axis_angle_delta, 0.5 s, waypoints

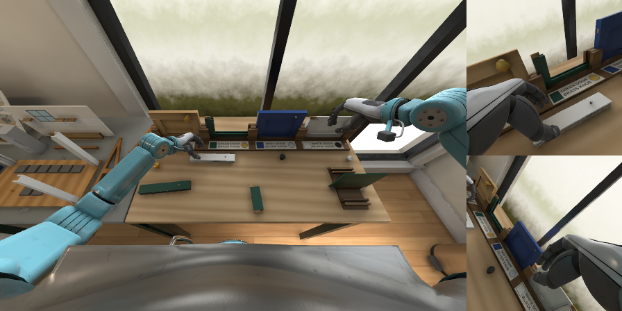R 481 -340 261, 19 8 -98, 91 36 21, 14, tips 15 32 125, 24 62 126, 6 61 125. L 518 152 68, -1 -42 -91, -100 2 0, 49, tips 15 -15 124, 24 -79 126, 6 -78 125. Base. Head 0 56. Camera 114 0 631, 56 0 -83, 0 -100 0

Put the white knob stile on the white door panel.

right position: 0.0 0.0 0.0; rotation: 0.65 0.70 -0.30 0.1; gripper: 1.4; thumb: 0.0 0.0 0.0; index: 0.0 0.0 0.0; middle: 0.0 -0.1 0.0
left position: 0.0 0.0 -4.0; rotation: -0.99 -0.10 0.01 0.5; thumb: 0.0 -0.2 0.0; index: -0.1 0.2 0.0; middle: 0.0 0.2 0.0
base: 0.0 0.0 0.0
